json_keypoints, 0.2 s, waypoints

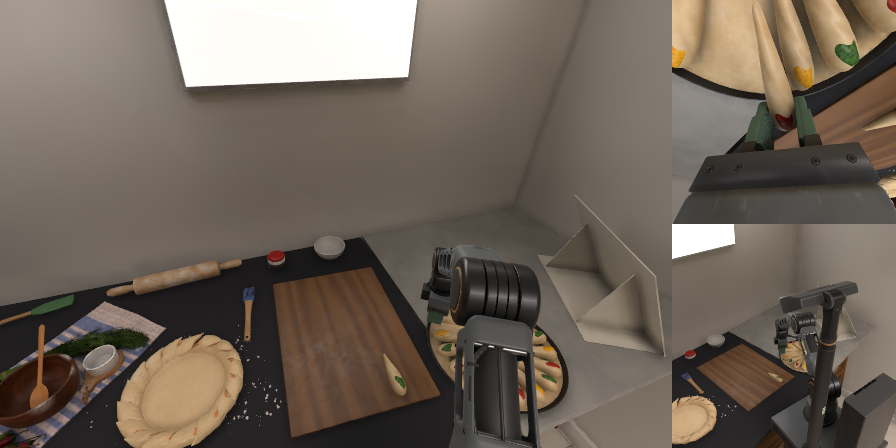R 580 -173 65, -1 0 -100, -90 43 1, 27. Base. Camera 29 158 739, 84 -8 -54, -9 -100 0
{"arm": {"points": [581.6, -174.0, 185.4, 601.6, -183.6, 65.1, 559.1, -163.2, 65.6]}, "base": [0.0, 0.0, 0.000]}

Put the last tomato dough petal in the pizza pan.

{"arm": {"points": [586.7, -199.6, 185.1, 603.8, -213.0, 64.9, 566.8, -186.8, 65.3]}}
